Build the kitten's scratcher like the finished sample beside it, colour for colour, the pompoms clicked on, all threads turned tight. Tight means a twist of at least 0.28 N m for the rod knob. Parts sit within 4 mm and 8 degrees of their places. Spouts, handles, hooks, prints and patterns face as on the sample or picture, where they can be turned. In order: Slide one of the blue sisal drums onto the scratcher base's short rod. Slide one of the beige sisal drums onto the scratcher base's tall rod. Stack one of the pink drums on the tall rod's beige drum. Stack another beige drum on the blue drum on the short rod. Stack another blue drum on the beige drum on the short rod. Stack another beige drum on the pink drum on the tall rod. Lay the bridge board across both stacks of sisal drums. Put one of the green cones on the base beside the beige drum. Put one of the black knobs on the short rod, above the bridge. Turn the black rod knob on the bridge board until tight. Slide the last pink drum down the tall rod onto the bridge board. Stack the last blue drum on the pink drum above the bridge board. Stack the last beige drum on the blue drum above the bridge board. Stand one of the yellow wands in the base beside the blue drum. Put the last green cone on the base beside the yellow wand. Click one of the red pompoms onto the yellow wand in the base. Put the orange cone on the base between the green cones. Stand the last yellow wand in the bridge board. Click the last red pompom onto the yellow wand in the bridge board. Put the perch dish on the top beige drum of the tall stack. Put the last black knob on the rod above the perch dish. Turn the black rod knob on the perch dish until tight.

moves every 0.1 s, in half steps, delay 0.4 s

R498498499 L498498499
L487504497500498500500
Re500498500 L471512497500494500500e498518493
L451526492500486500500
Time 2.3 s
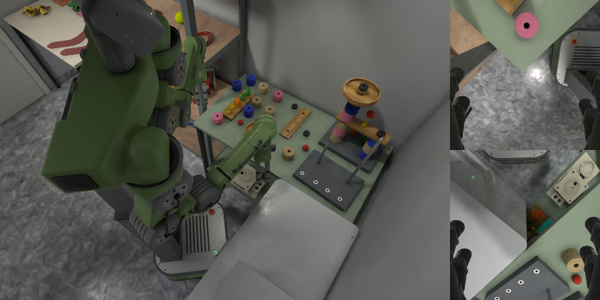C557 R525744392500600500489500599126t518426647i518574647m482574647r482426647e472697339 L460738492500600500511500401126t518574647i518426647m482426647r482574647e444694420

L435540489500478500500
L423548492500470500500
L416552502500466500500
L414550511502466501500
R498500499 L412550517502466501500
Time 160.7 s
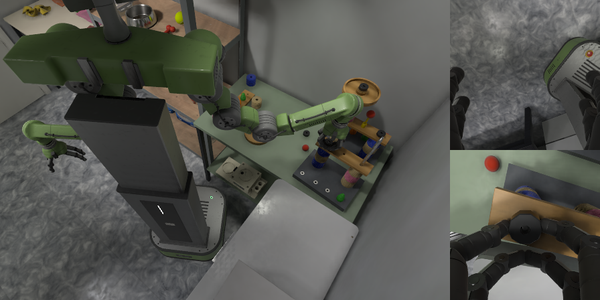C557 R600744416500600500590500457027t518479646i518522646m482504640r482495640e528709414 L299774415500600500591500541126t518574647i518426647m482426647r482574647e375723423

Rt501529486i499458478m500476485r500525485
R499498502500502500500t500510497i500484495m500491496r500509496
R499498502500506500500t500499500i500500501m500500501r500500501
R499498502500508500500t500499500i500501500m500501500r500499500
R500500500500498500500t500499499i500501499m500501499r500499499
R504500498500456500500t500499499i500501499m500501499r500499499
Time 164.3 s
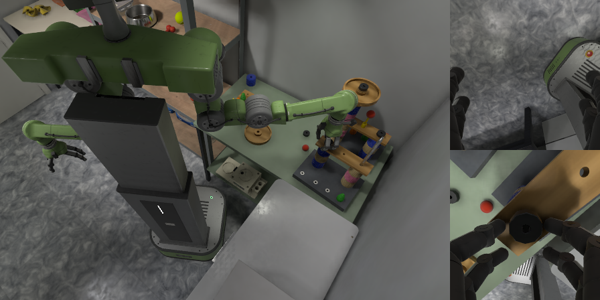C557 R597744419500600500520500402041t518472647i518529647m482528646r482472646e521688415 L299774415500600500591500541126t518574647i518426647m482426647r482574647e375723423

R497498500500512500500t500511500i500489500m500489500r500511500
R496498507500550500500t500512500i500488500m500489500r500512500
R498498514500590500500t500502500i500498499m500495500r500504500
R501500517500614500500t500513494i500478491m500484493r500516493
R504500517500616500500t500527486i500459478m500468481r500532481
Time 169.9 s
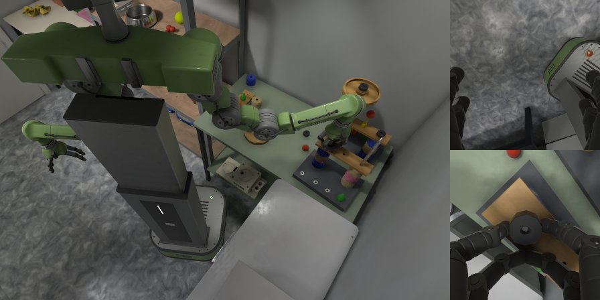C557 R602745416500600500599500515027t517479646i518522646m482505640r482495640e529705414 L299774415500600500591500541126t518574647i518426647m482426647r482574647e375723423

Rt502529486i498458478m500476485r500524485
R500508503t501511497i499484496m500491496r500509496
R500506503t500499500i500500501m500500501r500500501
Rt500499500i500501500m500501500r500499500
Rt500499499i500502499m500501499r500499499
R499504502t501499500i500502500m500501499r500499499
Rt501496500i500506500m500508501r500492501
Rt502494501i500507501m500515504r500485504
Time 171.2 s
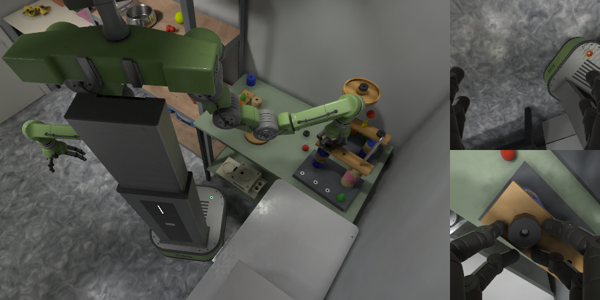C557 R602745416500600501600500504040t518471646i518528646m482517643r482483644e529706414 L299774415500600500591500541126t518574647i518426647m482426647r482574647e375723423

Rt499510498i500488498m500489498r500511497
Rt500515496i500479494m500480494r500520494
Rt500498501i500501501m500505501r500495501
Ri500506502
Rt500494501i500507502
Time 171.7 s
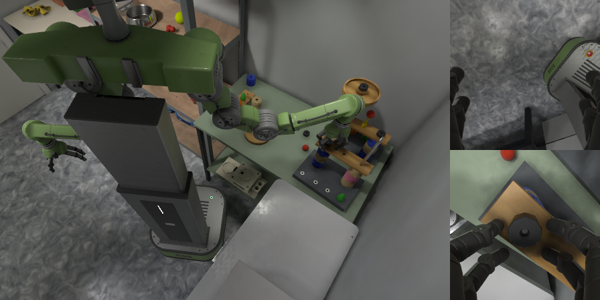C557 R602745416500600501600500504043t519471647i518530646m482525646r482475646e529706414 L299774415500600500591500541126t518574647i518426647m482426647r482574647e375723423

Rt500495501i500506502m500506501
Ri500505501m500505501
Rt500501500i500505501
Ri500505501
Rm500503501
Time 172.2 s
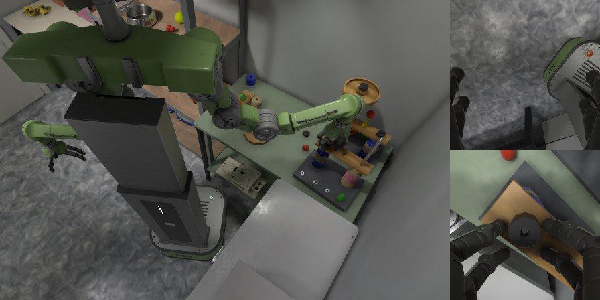C557 R602745416500600501600500504040t519471647i518527646m482525646r482473647e529706414 L299774415500600500591500541126t518574647i518426647m482426647r482574647e375723423

R500498500t500498500i500507501m500506501r500497500
R500482500t500492500i500513500m500513500r500491500
R498464506499498502500t500488500i500518499m500517499r500487500
R485460530497488500500i500509499m500509499r500490500e493470515 Le500502500
R472466558496476499500i500501500m500502500
R459478578493466499500i500497500
R452490590493462499500i500497500
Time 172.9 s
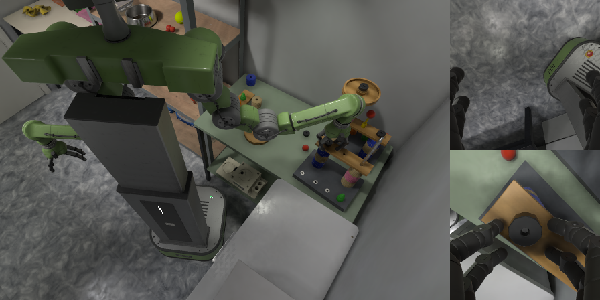C557 R602744416500600500600500504051t519468647i518535647m482533647r482469647e529706414 L299774415500600500591500541126t518574647i518426647m482426647r482574647e375723423

R446500594493462499500
R446502591493462499500
R443504588494462498500
R440504586494462498500
R437504583494462498500
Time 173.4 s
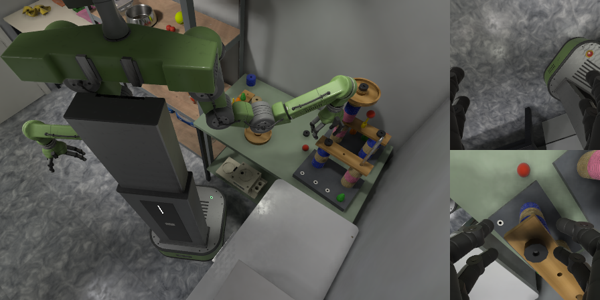C557 R595737431501600496597500525067t519459647i518542647m482541647r482459647e523702421 L299774415500600500591500541126t518574647i518426647m482426647r482574647e375723423

R435502582495462496500
R431504581495460496500
R429506576495462496500
R426506574495462496500
R423506571495462496500
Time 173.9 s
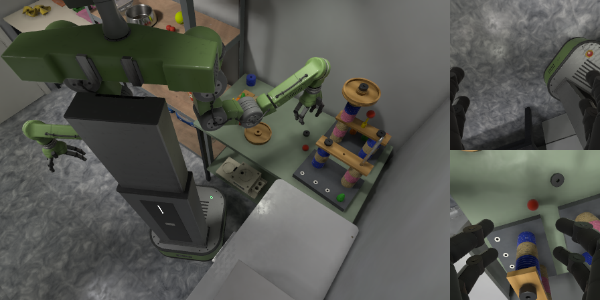C557 R580738453506599490583500556066t519459647i518541647m482541647r482459647e512704429 L299774415500600500591500541126t518574647i518426647m482426647r482574647e375723423

R422506567498462496500
R417510563498462496500
R415510559497462495500
R413508555497462495500
R410510550498462496500
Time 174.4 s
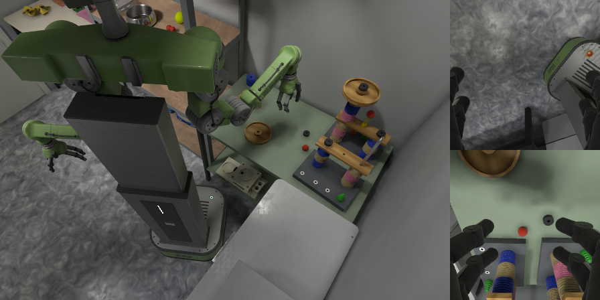C557 R562739473514598489559500581066t519459647i518541647m482541647r482459647e500707433 L299774416500600500591500541126t518574647i518426647m482426647r482574647e375723423

R407512544500462494500
R404514539500462494500
R403516533500462494500
R401518526500462494500
R401520518500462494500
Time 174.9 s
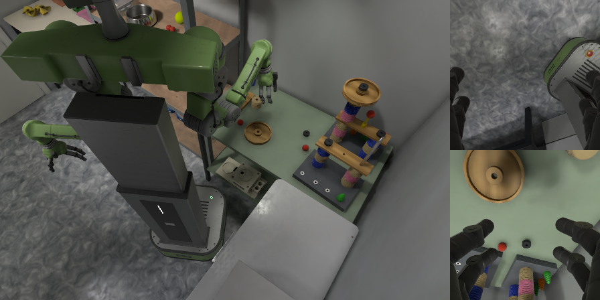C557 R540742489523597492529501596066t519459647i518541647m482541647r482459647e489711433 L299774416500600500591500541126t518574647i518426647m482426647r482574647e375723423

R399522511501462496500
R400526504502462494500
R402532498502460494500
R403538491502460494500
R409544483502462494500
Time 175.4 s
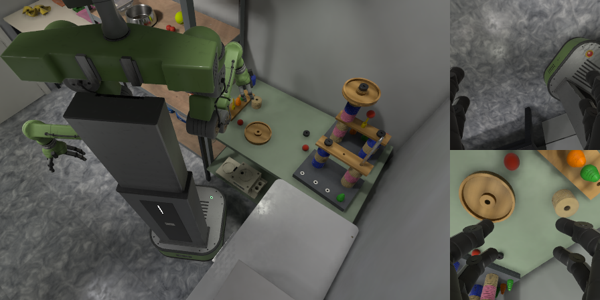C557 R518746497530596500498501600066t519459647i518541647m482541647r482459647e480716427 L299774416500600500591500541126t518574647i518426647m482426647r482574647e375723423

R415554480502462494500
R426564476503462497500
R436574474503462497500
R451580477505464497500
R466582481505466497500
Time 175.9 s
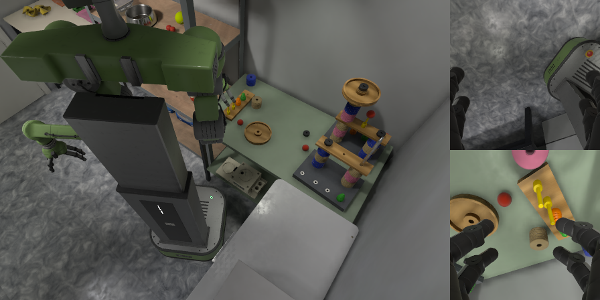C557 R490755496534593513461501592066t519459647i518541647m482541647r482459647e476721416 L299774416500600500591500541126t518574647i518426647m482426647r482574647e375723423

R482572487504472498500
R495554493503480500500
R500530497502488501500
hold
hold
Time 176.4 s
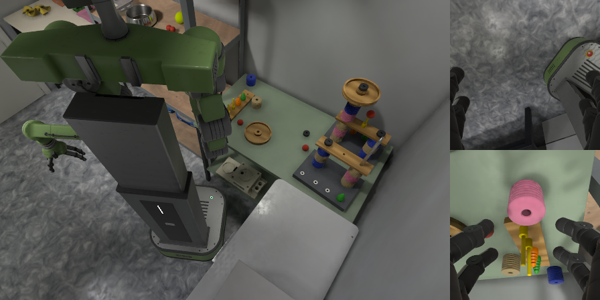C557 R474773491532591527434501575066t519459647i518541647m482541647r482459647e480724403 L299774415500600500591500541126t518574647i518426647m482426647r482574647e375723423

hold
hold
R503500500
R506500500
hold
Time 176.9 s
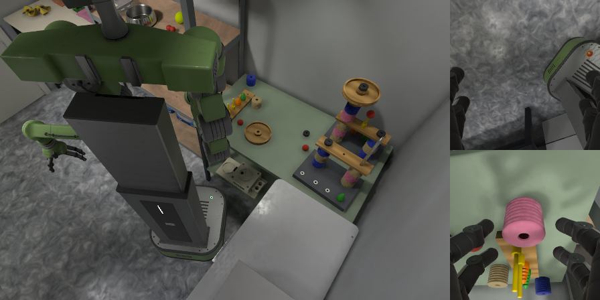C557 R473781491529590531427500568066t519459647i518541647m482541647r482459647e482725399 L299774415500600500591500541126t518574647i518426647m482426647r482574647e375723423

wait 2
R502520501
R503540500
R501548498
R501540498
R500524500
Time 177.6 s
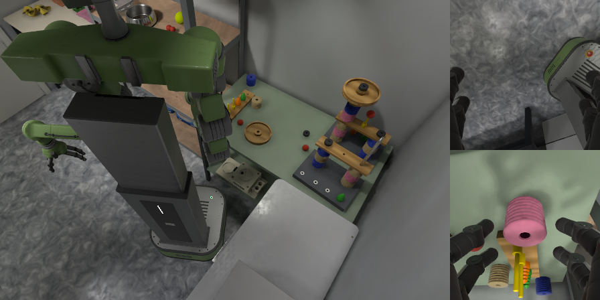C557 R474781491529590531427500568066t519459647i518541647m482541647r482459647e482725399 L299774415500600500591500541126t518574647i518426647m482426647r482574647e375723423

R501510498
hold
R501500498
Rt500503500i500497500m500497500r500503500
R500502500t500508500i500492500m500492500r500508500
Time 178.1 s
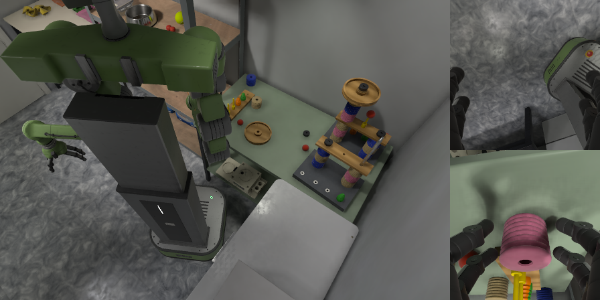C557 R474790491529590531427500568066t519459647i518541647m482541647r482459647e481725399 L299774415500600500591500541126t518574647i518426647m482426647r482574647e375723423

Rt500512500i500488500m500488500r500512500
Rt500501500i500498500m500498500r500502500
Rt500501499i500496499m500495499r500505499
Rt500504498i500492498m500489497r500511497
Rt500509498i500488497m500485497r500515497
hold
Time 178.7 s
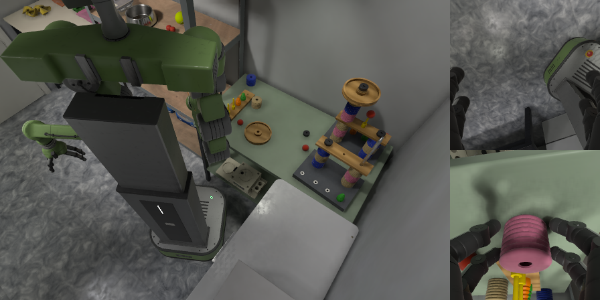C557 R474791491529590531427500568049t519468647i518533647m482536647r482465647e481725399 L299774415500600500591500541126t518574647i518426647m482426647r482574647e375723423

R503494500t500503499i500495499
R503472500
R504446498500502500500
R510422501500504500500
R520406501501506498500
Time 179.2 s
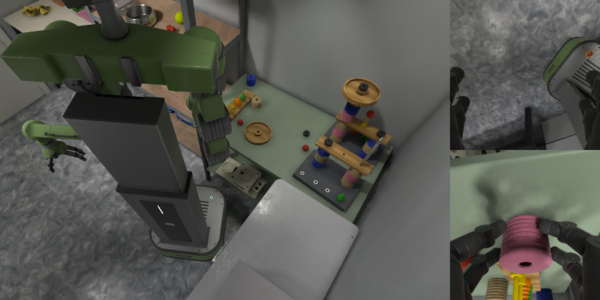C557 R474791491529591531427500568032t519474645i518522644m482535646r482465646e481725399 L299774415500600500591500541126t518574647i518426647m482426647r482574647e375723423

R537398500500508500500
R552400500500508500500
R567408499498510499500
R578416495498510499500
R587424493498510499500
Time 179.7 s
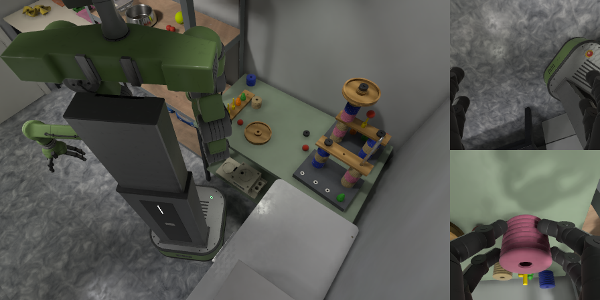C557 R477773491530590531429500570031t519474644i518521644m482535646r482465646e481724399 L299774415500600500591500541126t518574647i518426647m482426647r482574647e375723423

R593430490501510498500
R597436485501510498500
R601442481500510497500
R603446478500510497500
R601448474498510499500
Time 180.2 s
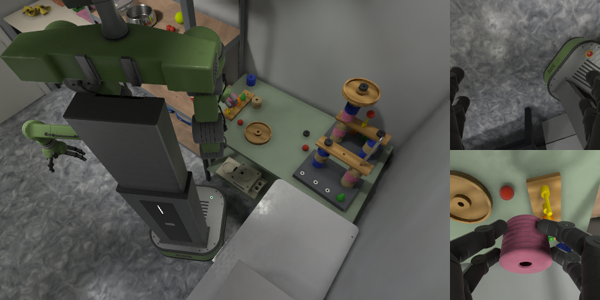C557 R493753490532591528434500575031t519474644i518521644m482535646r482465646e477722400 L299774415500600500591500541126t518574647i518426647m482426647r482574647e375723423

R603450469498512499500
R602454467498512499500
R603456462500510497500
R602456458500510497500
R600458454500510497500
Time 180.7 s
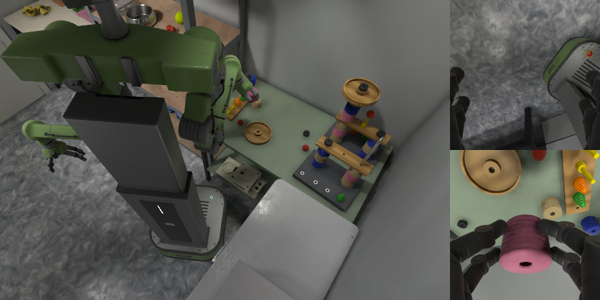C557 R520737484534591525441500581031t519474644i518521644m482535646r482465646e474719406 L299774415500600500591500541126t518574647i518426647m482426647r482574647e374723423

R597458451498510499500
R597458449498510499500
R594460446500510500500
R593460443500510500500
R592460439500510497500
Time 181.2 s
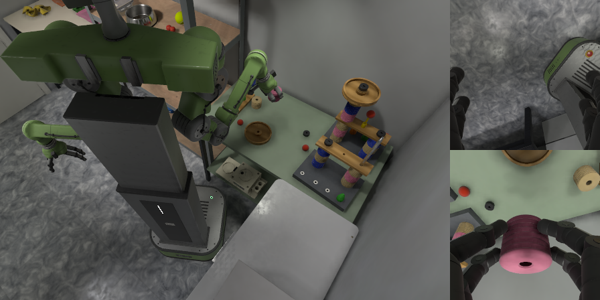C557 R546726474536590522448500585031t519474644i518521644m482535646r482465646e479716415 L299774415500600500591500541126t518574647i518426647m482426647r482574647e374723423

R589460436
R586460434
R583458431
R581460430
R579460426
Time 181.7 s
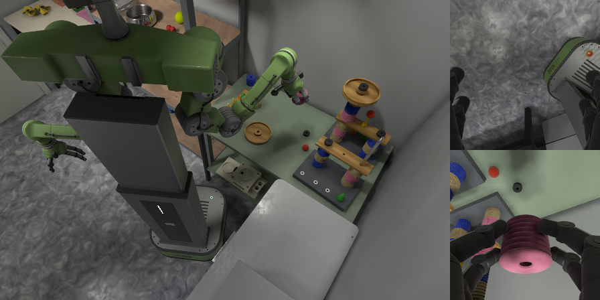C557 R570716460538590519455500589031t519474644i518521644m482535646r482465646e492710421 L299774415500600500591500541126t518574647i518426647m482426647r482574647e374723423

R577460426
R573460423
R570460421
R569460417
R567458415
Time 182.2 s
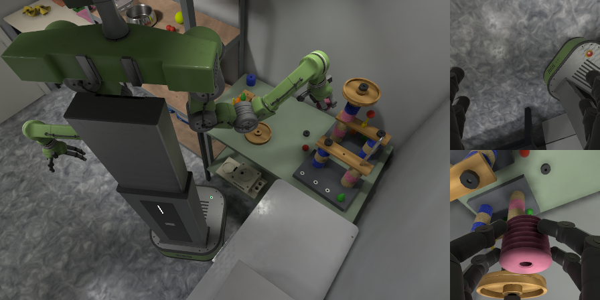C557 R591706442538590519455500589031t519474644i518521644m482535646r482465646e509701420 L299774415500600500591500541126t518574647i518426647m482426647r482574647e374723423

R564460416
R561460413
R558460410
R554462409
R550468411
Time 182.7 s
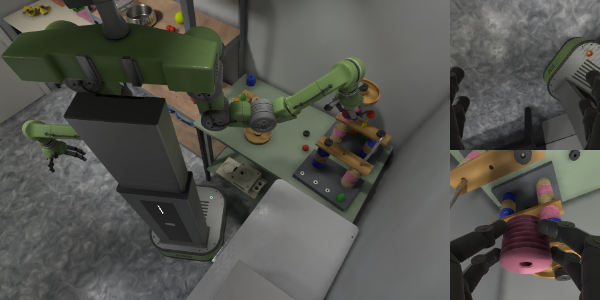C557 R610696421538590519455500589031t519474644i518521644m482535646r482465646e525690412 L299774415500600500591500541126t518574647i518426647m482426647r482574647e374723423

R543478419
R528496442
R515512468
R503514490
Re497496500
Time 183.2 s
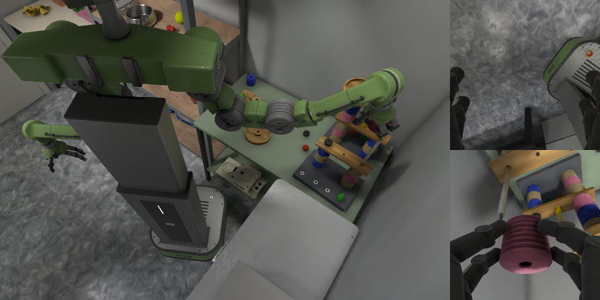C557 R624687398538590519455500589031t519474644i518521644m482535646r482465646e538677400 L299774415500600500591500541126t518574647i518426647m482426647r482574647e374723423

hold
R497498503500500500500
hold
hold
hold
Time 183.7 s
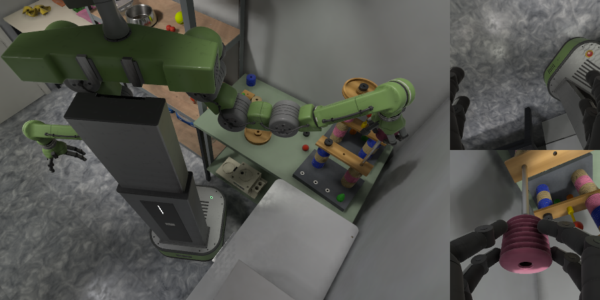C557 R628689392539590519455500589031t519474644i518521644m482535646r482465646e541675396 L299774415500600500591500541126t518574647i518426647m482426647r482574647e374723423

hold
R494496500
R493496502
hold
R496498502
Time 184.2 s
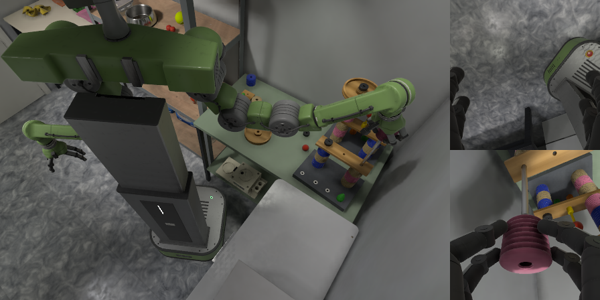C557 R628689392538590519455500589031t519474644i518521644m482535646r482465646e541674396 L300774415500600500591500541126t518574647i518426647m482426647r482574647e375723423

hold
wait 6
R499508502
R500522500
R500532500
R498536499
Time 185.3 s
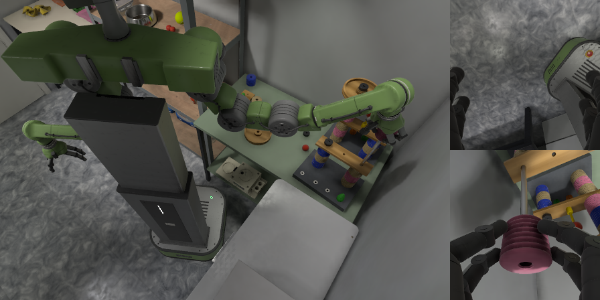C557 R627689392538590519455500589031t519474644i518521644m482535646r482465646e541675396 L299774415500600500591500541126t518574647i518426647m482426647r482574647e375723423

R497548500
R497564500
R496584502
R496598502
R497606500
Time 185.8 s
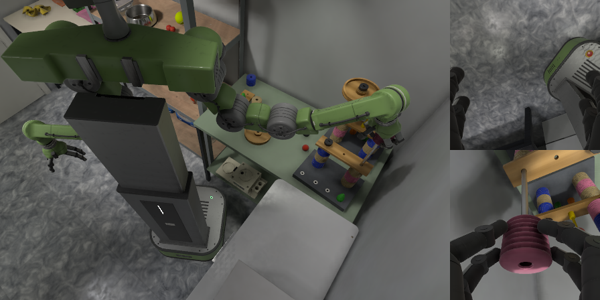C557 R627696392538590519455500589031t519474644i518521644m482535646r482465646e540678396 L299774415500600500591500541126t518574647i518426647m482426647r482574647e375723423

R497606500
R497602500
R497592500
R497572500
R497550500
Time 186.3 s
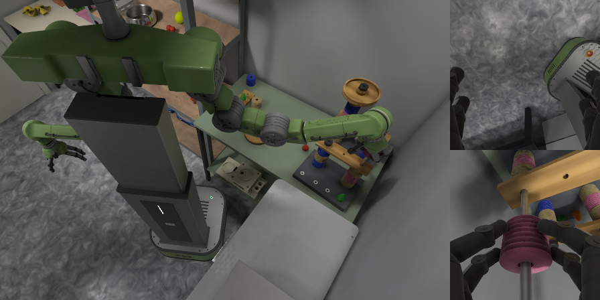C557 R627720392538590519455500589031t519474644i518521644m482535646r482465646e535691398 L299774415500600500591500541126t518574647i518426647m482426647r482574647e375723423

R497526500
hold
hold
hold
Rt500499501i500501501
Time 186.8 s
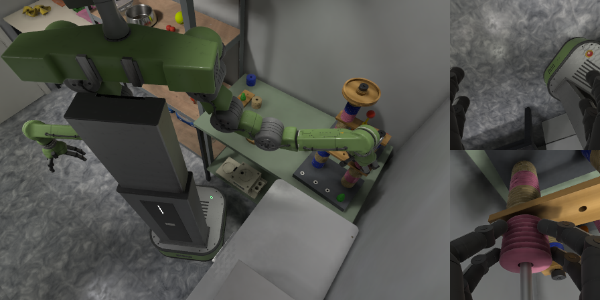C557 R627740392538590519455500589031t519474644i518521644m482535646r482465646e531700399 L299774415500600500591500541126t518574647i518426647m482426647r482574647e375723423

R499496502t500495502i500507502m500492499r500508499
Rt500489502i500515502m500501500r500499500
Rt500487501i500518502m500506500r500494500
Rm500506500r500494500
Rt500495500m500505500r500495500
R497498500m500502500r500498500
R496496499
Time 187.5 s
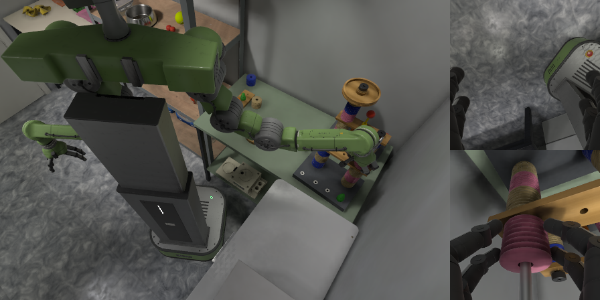C557 R627740392538590519455500589049t519466646i518531646m482536646r482464646e530700399 L299774415500600500591500541126t518574647i518426647m482426647r482574647e375723423

R490480497
R480464496
R464452506
R446454523500498500500
R430472551500494500500
R422492573500492500500
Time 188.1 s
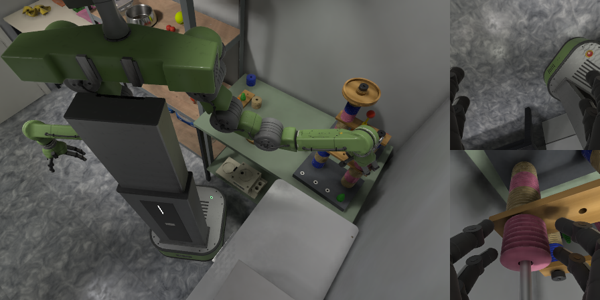C557 R627739392538590519455500589065t519459646i518541647m482541646r482459646e530700399 L299774415500600500591500541126t518574647i518426647m482426647r482574647e375723423

R419510586500490500500
R423514590503490500500
R426518589503490500500
R428520591503492500500
R431522593500490500500
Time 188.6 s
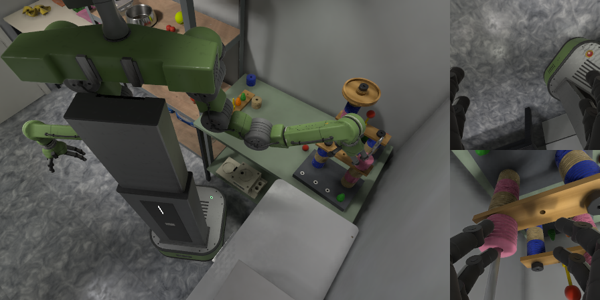C557 R613731400539590520453501588066t519459646i518541647m482541646r482459646e520705403 L299774415500600500591500541126t518574647i518426647m482426647r482574647e375723423

R432524595502490501500
R432524595503490500500
R433524593503492500500
R436524593503492500500
R439524596501490498500
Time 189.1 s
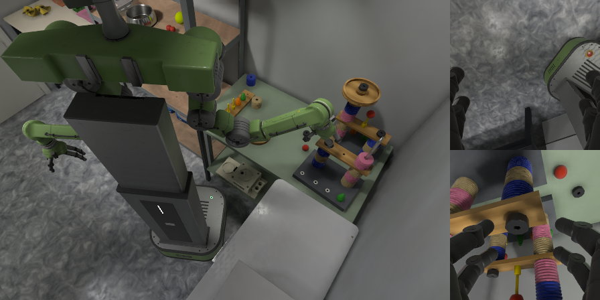C557 R594735422538589523446501584066t519459646i518541647m482541646r482459646e502713411 L299774415500600500591500541126t518574647i518426647m482426647r482574647e375723423

R439526596501490498500
R442528595503492500500
R442528595503492500500
R445526595503490500500
R447528596503490500500
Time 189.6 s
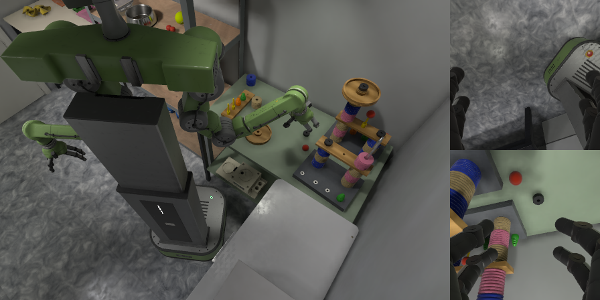C557 R578741447537589527440501580066t519459646i518541647m482541646r482459646e486718415 L299774415500600500591500541126t518574647i518426647m482426647r482574647e375723423

R448528598504490498500
R448528598504492498500
R450528599503492500500
R451528600503490500500
R454528600501490498500
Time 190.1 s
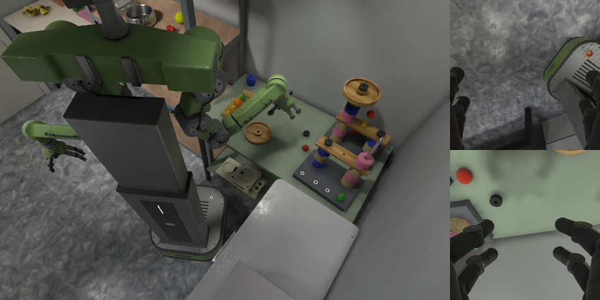C557 R563748471536588530434501576066t519459646i518541647m482541646r482459646e480721415 L299774415500600500591500541126t518574647i518426647m482426647r482574647e375723423

R454530600503492500500
R454530600503492500500
R457532600503490500500
R458530601503490500500
R460530602503490500500
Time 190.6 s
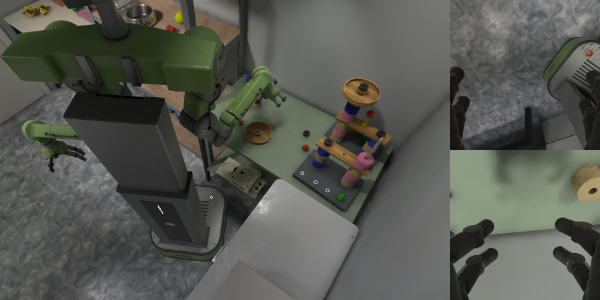C557 R550755497535587534429501570066t519459646i518541647m482541646r482459646e481722419 L299774415500600500591500541126t518574647i518426647m482426647r482574647e375723423

R460532602503492500500
R461532601503492500500
R464532601503492500500
R468534602503490500500
R468536602503490500500
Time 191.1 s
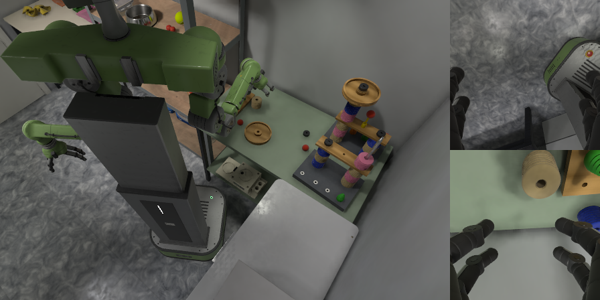C557 R538764523533587537424501565066t519459646i518541647m482541646r482459646e485722431 L299774416500600500591500541126t518574647i518426647m482426647r482574647e375723423

R472536597503492500500
R477536588503492500500
R484532568503494500500
R489528546503496500500
R497516521
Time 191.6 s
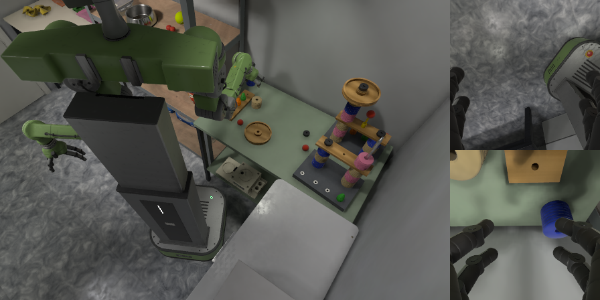C557 R528773550531586541419501559066t519459646i518541647m482541646r482459646e487716450 L299774416500600500591500541126t518574647i518426647m482426647r482574647e375723423

hold
R503500497
hold
hold
R503498500
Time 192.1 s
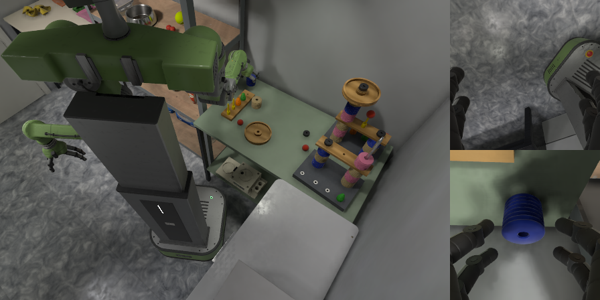C557 R523781566529585543417500556066t519459646i518541647m482541646r482459646e488708465 L299774416500600500591500541126t518574647i518426647m482426647r482574647e374723423

hold
R501508498500498500500
R503526497
R503542497
R503546497
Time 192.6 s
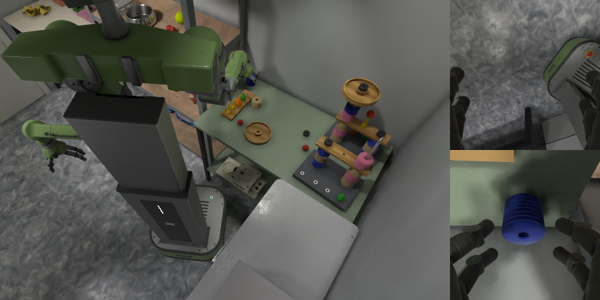C557 R523781566529585543417500556066t519459646i518541647m482541646r482459646e489708466 L299774416500600500591500541126t518574647i518426647m482426647r482574647e374723423

R500534497
R500516497
hold
hold
hold
